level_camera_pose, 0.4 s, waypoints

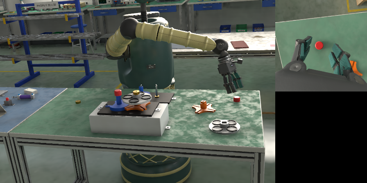R 451 647 1704, 28 93 -24, -67 0 -75, 65. Base. Camera 721, -3 34 94, 100 9 0
R613662676528593476433500425065 B500500500

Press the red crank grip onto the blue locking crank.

R618664674528593474432500427065
